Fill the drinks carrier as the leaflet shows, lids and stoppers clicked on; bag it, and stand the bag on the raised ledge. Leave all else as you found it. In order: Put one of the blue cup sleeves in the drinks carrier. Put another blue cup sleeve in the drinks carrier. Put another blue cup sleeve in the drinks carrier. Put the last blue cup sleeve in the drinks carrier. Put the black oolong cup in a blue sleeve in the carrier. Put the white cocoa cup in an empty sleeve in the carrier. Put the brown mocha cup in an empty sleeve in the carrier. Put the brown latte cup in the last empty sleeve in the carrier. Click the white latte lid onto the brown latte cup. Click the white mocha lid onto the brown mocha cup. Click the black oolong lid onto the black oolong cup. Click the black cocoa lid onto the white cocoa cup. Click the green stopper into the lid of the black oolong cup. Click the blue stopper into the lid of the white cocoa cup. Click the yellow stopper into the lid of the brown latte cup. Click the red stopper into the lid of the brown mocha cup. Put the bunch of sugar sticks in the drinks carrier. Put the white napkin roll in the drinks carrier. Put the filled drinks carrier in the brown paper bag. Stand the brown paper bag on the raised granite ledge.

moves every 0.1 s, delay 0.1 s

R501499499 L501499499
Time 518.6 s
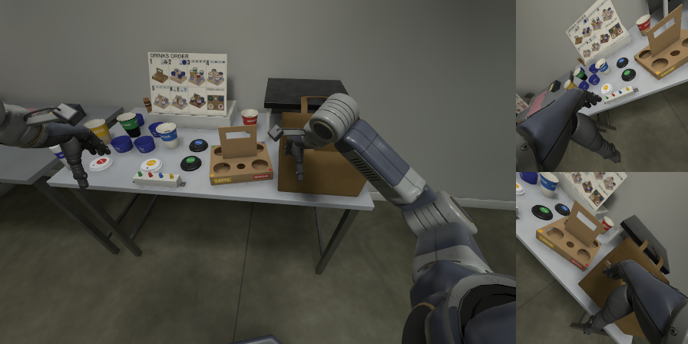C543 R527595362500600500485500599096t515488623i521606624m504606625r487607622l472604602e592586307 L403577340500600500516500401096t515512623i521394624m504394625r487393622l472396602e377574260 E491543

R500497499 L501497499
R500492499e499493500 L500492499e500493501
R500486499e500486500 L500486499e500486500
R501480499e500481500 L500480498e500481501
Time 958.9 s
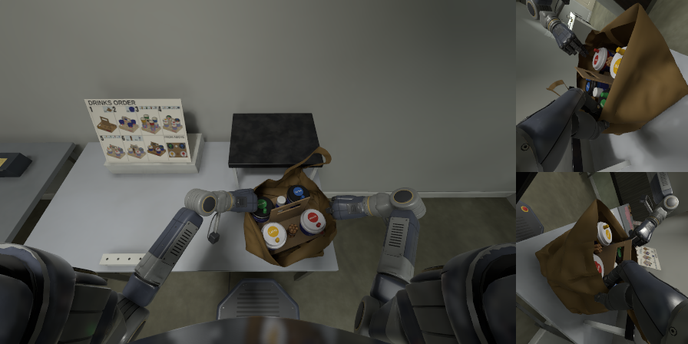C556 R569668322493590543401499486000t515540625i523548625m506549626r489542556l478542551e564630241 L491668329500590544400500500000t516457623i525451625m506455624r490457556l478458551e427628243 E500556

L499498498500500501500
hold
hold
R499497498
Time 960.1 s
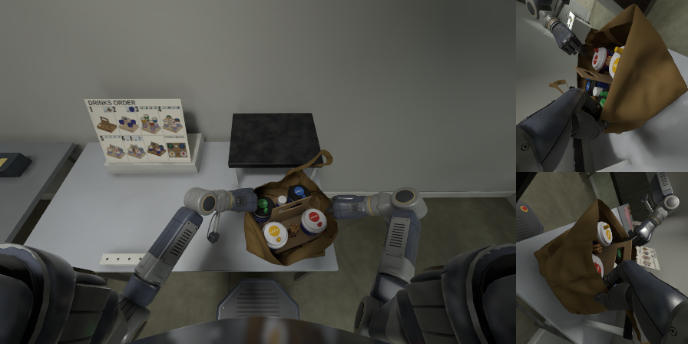C556 R569668322493590544401499486000t515540625i523548625m506549626r489542556l478542551e564630241 L490667329500590544400500500000t516457623i525451625m506455624r490457556l478458551e427629243 E500556

hold
hold
hold
hold
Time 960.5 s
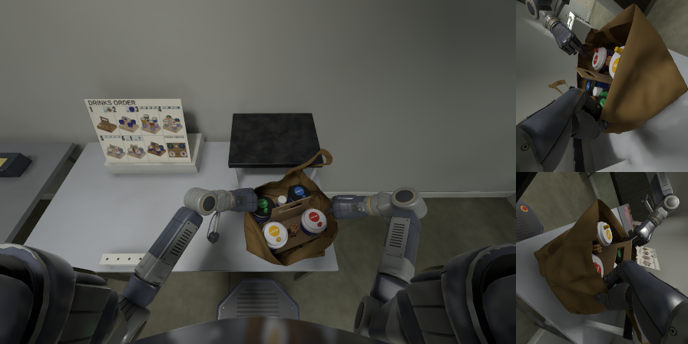C556 R569668322493590544401499486000t515540625i523548625m506549626r489542556l478542551e564630241 L490667329500590544400500500000t516457623i525451625m506455624r490457556l478458551e427629243 E500556

hold
hold
hold
R499481498 L499482498
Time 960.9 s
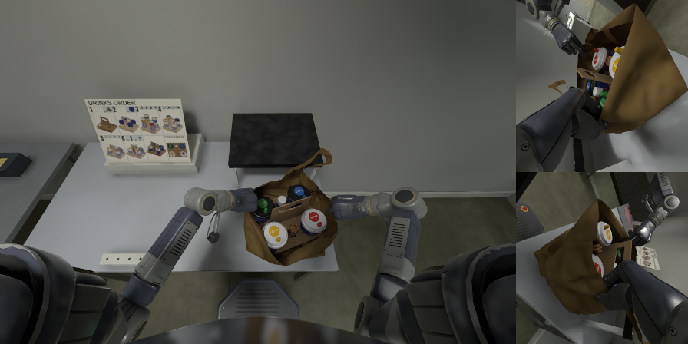C556 R569668322493590544401499486000t515540625i523548625m506549626r489542556l478542551e564630241 L490667329500590544400500500000t516457623i525451625m506455624r490457556l478458551e427629243 E500556

R498465498 L499466498
R499460497 L499460497e521505501
R499461497 L499461497e519504505
R499461498 L498462497e504501513
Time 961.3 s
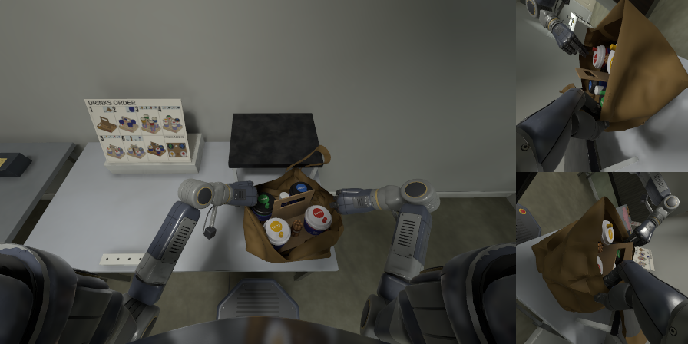C556 R569654321494590543401500486000t515540625i523548625m506549626r489542556l478542551e568630241 L490654329500590544400500500000t516456623i526450626m506455624r490457556l478458551e432630243 E500556

R498461498 L498463497
R497462498 L498462498
R498462498e525491507 L498462498
R498461498e533487505 L498462497
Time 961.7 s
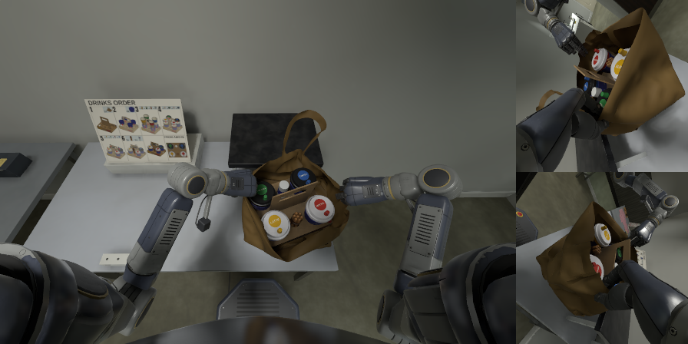C556 R568638321494590544401500486000t515540625i523548625m506549626r489542556l478542551e576627243 L490638328499590544400499500000t516456623i526450626m506455624r490457556l478458551e428629252 E500556

R499461497e538482504 L499462497
R499462497e541478503 L499462498
R499463499e541474505 L498463502
R498466508501500500500e540470510 L497469512501500500500
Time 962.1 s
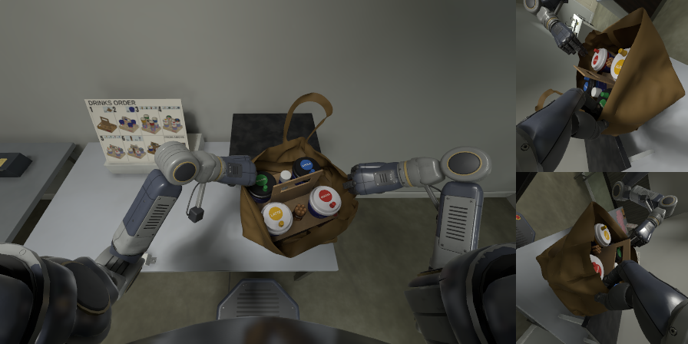C556 R568621321494590544401500486000t515540625i523548625m506549626r489542556l478542551e592620245 L490622328500590544400500500000t516456623i525450626m506455624r490457556l478458551e419623267 E500556

R496471518e533471518 L496476522502500500500
R495483528502500500500e520479525 L494486531502500500500
R495493535503500501500e509487527 L494495536503500499500
R495497537503500501500e505490528 L494499537
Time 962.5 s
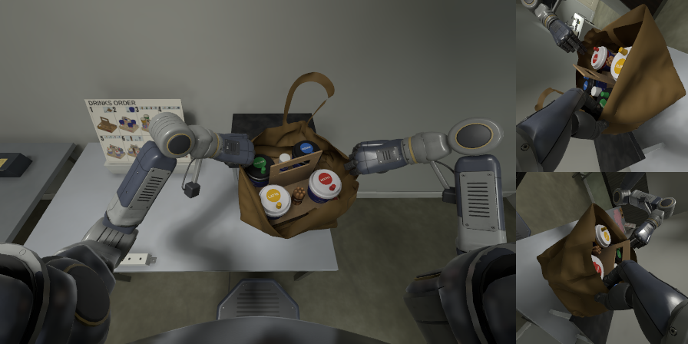C556 R567612332494589545401500486000t515540625i523548625m506549626r489542556l478542551e606608253 L488614340499589546400499500000t516456623i525451626m506455624r490457556l478458551e415614281 E500556

R495498536503500500500e503489528 L494498535503501500500
R495498535504500500500e501489527 L494497534
R496497535504501500500e495492529 L495498534503500500500
R496497535503501500500 L495498535503500500500
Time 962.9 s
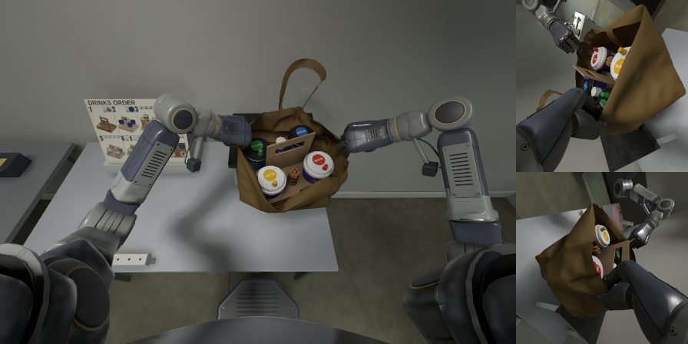C556 R565612348493587548401500486000t515540625i523548625m506549626r489542556l478542551e607603264 L486614357500587549400500500000t516456623i525450626m506455624r490457556l478458551e415609288 E500556

R495498536503500500500 L494498535503500500500
R495498536504500500500 L495498535504500500500
R495498536 L495498536
R495497535503500500500 L494497535503500500500
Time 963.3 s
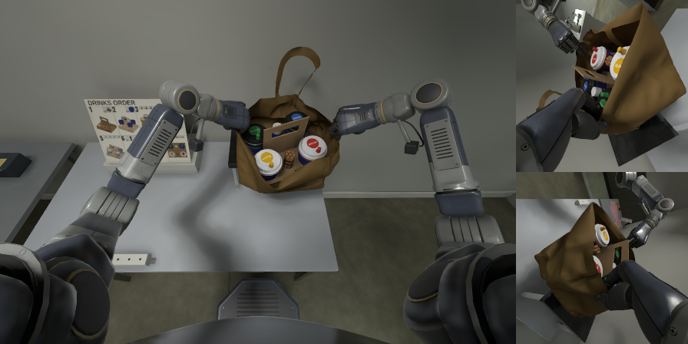C556 R563612366493585551401500486000t515540625i523548625m506549626r489542556l478542551e605599276 L485614374500586552400499500000t516456623i525450626m506455624r490457556l478458551e417604294 E500556

R495497535504500500500 L495497534504500499500
R495498535e490483527 L495497534
R495497535503500500500e488480528 L495497535503500500500
R495497535504500500500e485481528 L495497535504500500500
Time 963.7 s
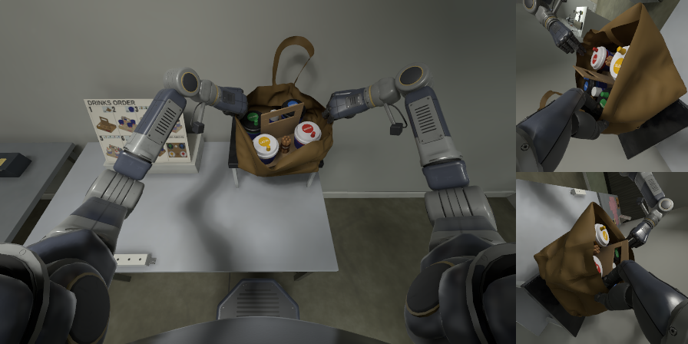C556 R561612383492584554401500486000t515540625i523548625m506549626r489542556l478542551e601593289 L483614391500584554400500500000t517456623i525450626m506455624r490457556l478458551e421598302 E500556

R495497535504501500500e482481528 L494497534504500500500
R495497535503501500500e478478529 L495498533503500500500
R496499533503500500500e474476529 L495499532503500500500
R496505525503500499500e475482524 L496506524
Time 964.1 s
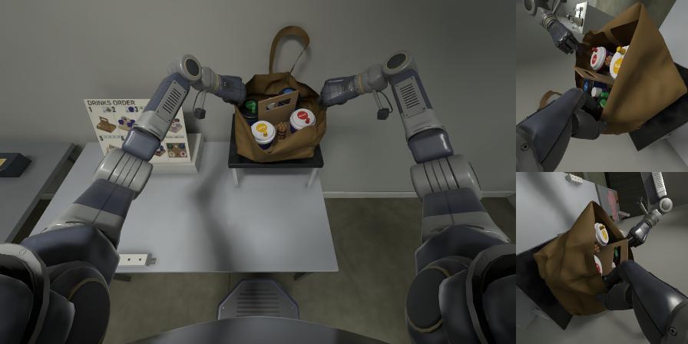C556 R560613400492582557401500486000t515540625i523548625m506549626r489542556l478542551e593584300 L481615407501582557400500500000t517456623i525450626m506455624r490457556l478458551e427589309 E500556

R497511516e479488517 L497511515502500500500
R499514506502500500500e486494510 L499514505
R499513499 L499514498
R499514495 L499514495
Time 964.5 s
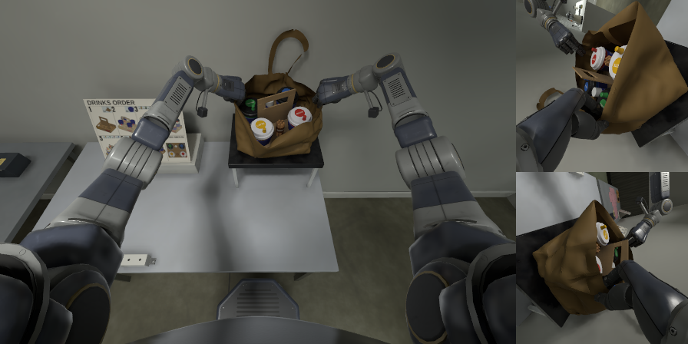C556 R559619407492581559401500486000t515540625i523548625m506549626r489542556l478542551e585579307 L481621414501581558400500501000t517456623i525450626m506455624r490457556l478458551e434584312 E500556

R499513495 L499513496
R499508497 L499507497
L499502497
hold
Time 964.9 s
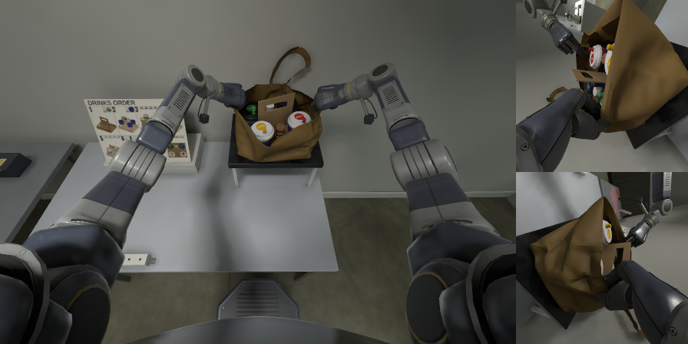C556 R559624408492580559401500486000t515540625i523548625m506549626r489542556l478542551e583581308 L480626415501581559400500501000t517456623i525451626m506455624r490457556l478458551e435586313 E500556

hold
hold
R500498496
R499497496 L500497496
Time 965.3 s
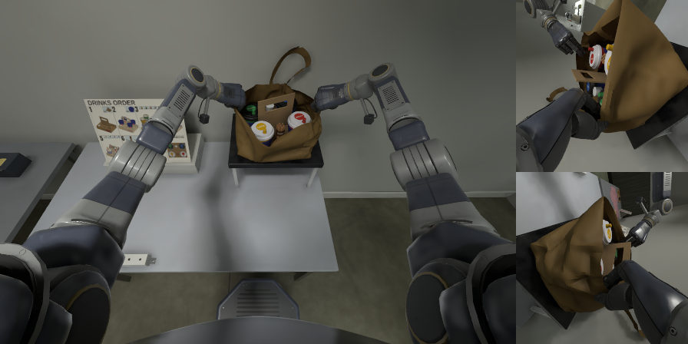C556 R559624408492580559401500486000t515540625i523548625m506549626r489542556l478542551e583581308 L480626414501581559400500501000t517456623i525451625m506455624r490457556l478458551e435586313 E500556

hold
L499498497
hold
hold
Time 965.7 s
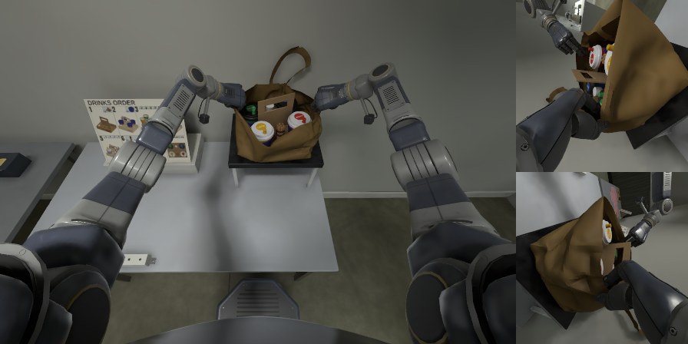C556 R559624407492581559401500486000t515540625i523548625m506549626r489542556l478542551e584581307 L480626414500581559400500501000t517456623i525451625m506455624r490457556l478458551e435587312 E500556

hold
R499499497t506541476i494481490r500501500 L499499498t504466480i492520490m498516489
Rt504528485i497490495m499491492r500500502l500500501 Lt502478488i495510495m499506494r500501502l500501501
Rt501501497i500510501m500511499r500498506l501498505 Lt499504499i499492500m501486500r500501504l500501503
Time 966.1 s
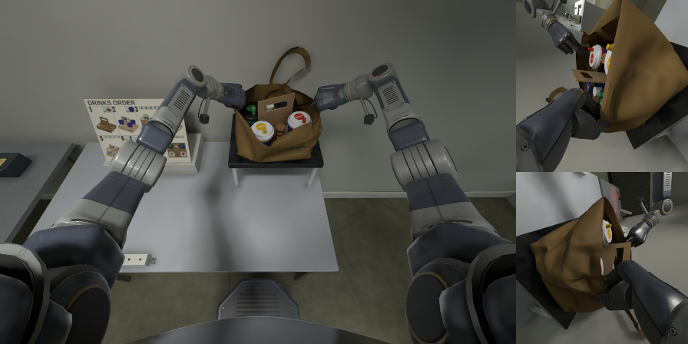C556 R559624408492581559401500486000t515540625i523548625m507549626r490543556l478542551e584581308 L480627414500581559400500501000t516456623i525450626m506455624r490457556l478458551e435586313 E500556

Rt500482500i501522501m499520500 Lt498524502i500479500m501474502r500504507l501503506
Rt499477500i501525500m498521500r500499507l501498506 Lt497528502i500479499m500473502r500502507l501502507
Ri500518499m498517500 Lt498522501i499483499m499481501r500501505
Rt500492500i500507499m499508500r500499503l500500502 Lt500508500i499493500m499493500r500499503
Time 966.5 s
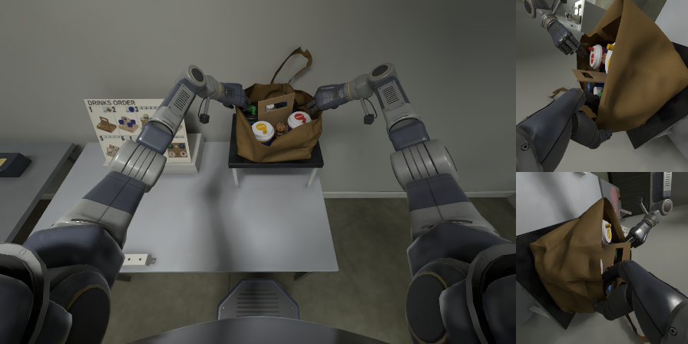C556 R559624408492580559401500486032t515523624i524571626m507570625r490541564l479539558e584581308 L480626415500581559400500501034t515478624i525429626m507429625r490460564l479461558e435586313 E500556

Rm500503500r500500501l500500501 Lt500501500i499499500m500499500r500500502
Li500501500m500501500r500500501
Rt500501500 Lt500499500
R499497497 L500497496
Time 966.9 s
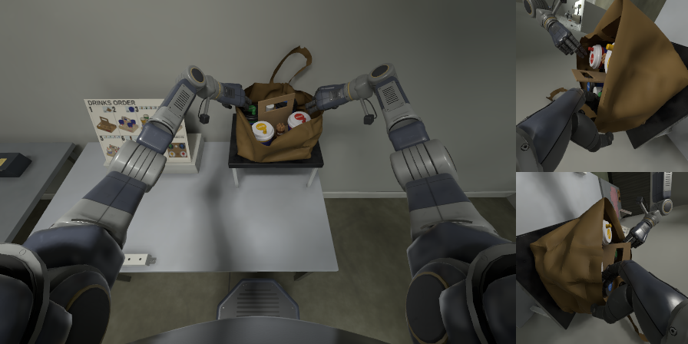C556 R559624408492580559401500486041t515519624i524575625m506575625r490540566l478539559e584581308 L480626415500581559400500501041t515481624i524425625m506425625r490460566l479461559e435586313 E500556

R500488493 L500488493
R501478489 L499479489
R502473487 L498474487
R502472485 L498473486
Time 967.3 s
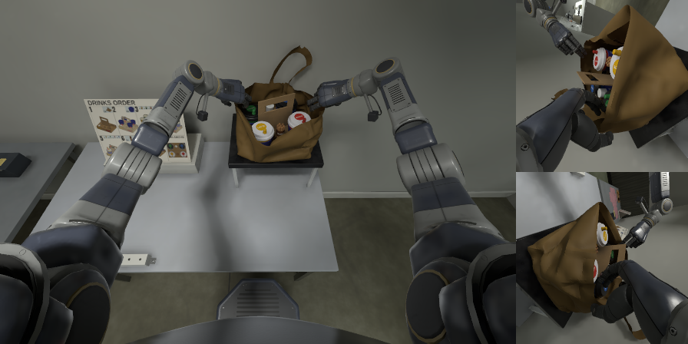C556 R559618405492580559401500486040t515519624i524575625m506575625r490540566l478539559e587582306 L480620412500581559400500501041t515481624i524425625m506425625r490460566l479461559e433587312 E500556

R505469482 L495470482
R509466479 L492466478
R512464476e519493489 L490464476
R514464474e520491489 L488463474
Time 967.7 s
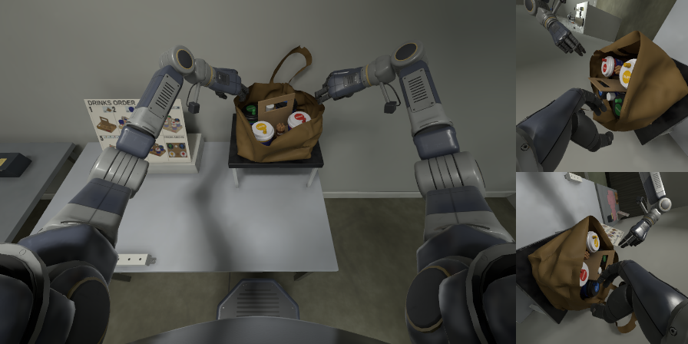C556 R563604398492580559401501486040t515519624i524575625m506575625r490540566l478539559e594582301 L478606404500581559400500500041t515481624i524425625m506425625r490460566l479461559e426588310 E500556

R515464473 L487463473e480493495
R514466475499500500500 L488465475
R508479485 L493479484
R502493495
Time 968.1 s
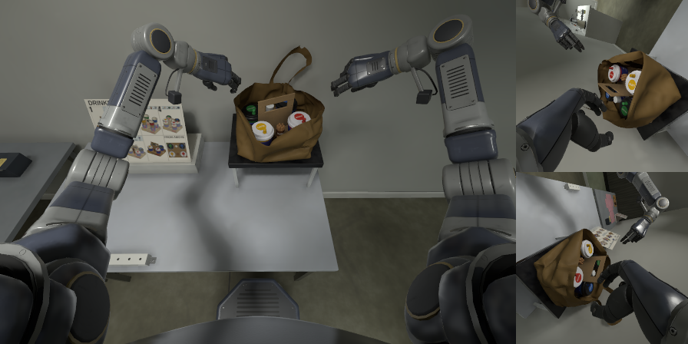C556 R569589387493580559401501487040t515519624i524575625m506575625r490540566l478539559e603579296 L473591394500580560400500500041t515481624i524425625m506425625r490460566l479461559e417586308 E500556

hold
L500500501500500500500
hold
hold
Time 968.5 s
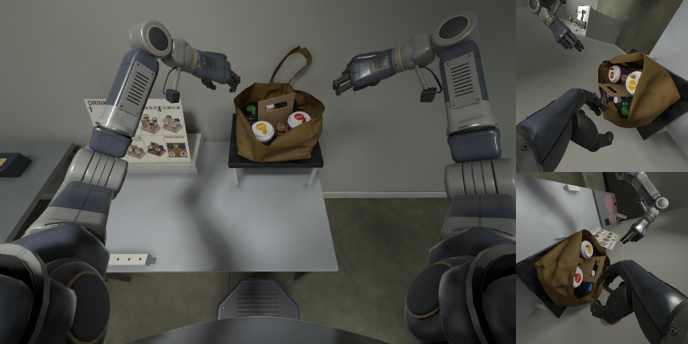C556 R569589387492581559401501486040t515519624i524575625m506575625r490540566l478539559e603578295 L473591394500581559400500500041t515481624i524425625m506425625r490460566l479461559e417586307 E500556

R499498496 L499497496
hold
R499499498
hold
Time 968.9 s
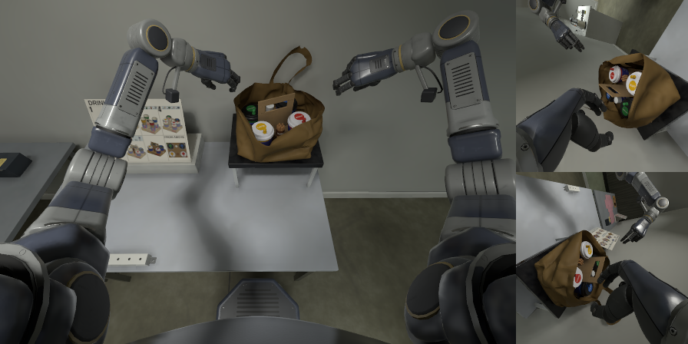C556 R569588387492581559401501486040t515519624i524575625m506575625r490540566l478539559e603578295 L473590394500581559400500500041t515481624i524425625m506425625r490460566l479461559e416586308 E500556

hold
hold
R490502497498506503500t500495500i500504500m500505500
R482505495495513505500
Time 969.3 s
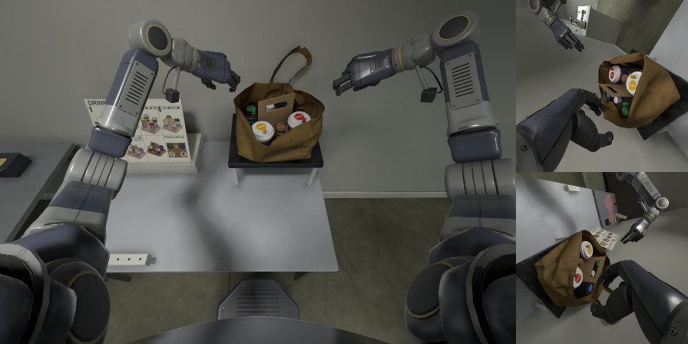C556 R569589387493581558401500488041t515519624i524575625m506575625r490540566l478539559e603578295 L473591394500581559400500500041t515481624i524425625m506425625r490460566l479461559e416585307 E500556

R480506495494515505500
R481506496494515506500
R481506497493515506500
R481506497493514506500
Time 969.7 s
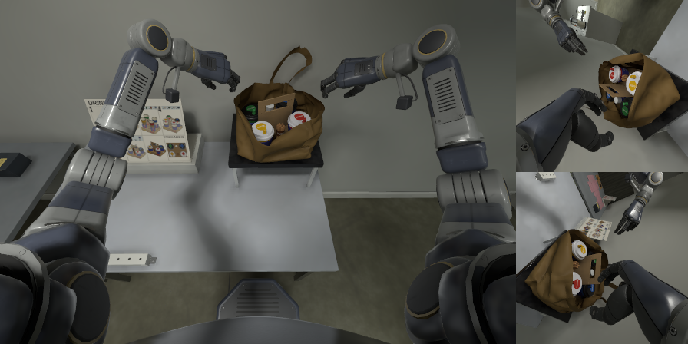C556 R561592385498586551401491511049t515515624i524579625m506580625r490540566l478539559e602584293 L473590394500581559400500500041t515481624i524425625m506425625r490460566l479461559e417585307 E500556

R480507497494514506500e497506499
R481507496494515505500
R482506496494515505500
R481506496494515506500
